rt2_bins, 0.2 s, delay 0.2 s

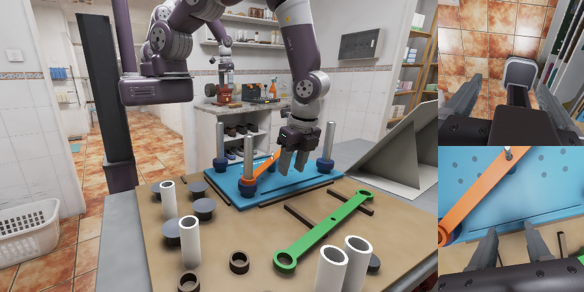R 291 -498 944, 2 18 -98, 100 -7 1, 44. L 438 180 1137, 0 0 -100, 0 -100 0, 94. Base. Camera -108 -884 1192, 40 86 -32, 90 -43 -2

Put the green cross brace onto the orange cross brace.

0 132 112 124 123 127 180 135 128 128 128 128 128 128 0 128 128 128
